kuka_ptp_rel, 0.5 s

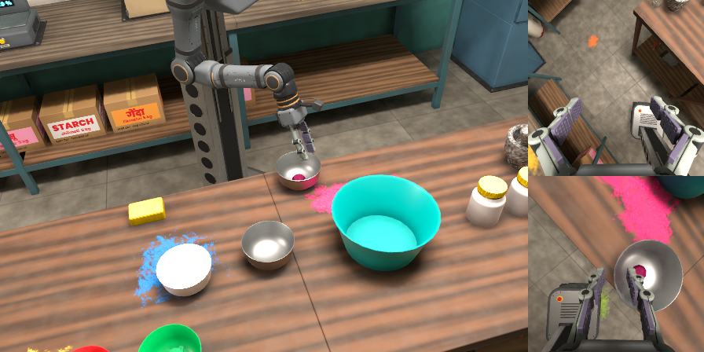R joints -17 0 119 -6 -78 -4, 425 -239 69, 40 -10 -91, 4 -99 12, 37. L joints 32 94 138 93 -99 -130, 388 330 471, 39 14 -91, 11 -99 -11, 106. Torso joints 811. Camera 911 -1159 913, -43 61 -67, 85 52 -8

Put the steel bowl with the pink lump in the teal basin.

R: PTP_REL {A1 0.08, A2 0.37, A3 -0.51, A4 0.28, A5 0.41, A6 0.21}
R: GRIP(37.2)
L: PTP_REL {A1 -0.08, A2 0.23, A3 -0.01, A4 0.10, A5 0.23, A6 -0.02}
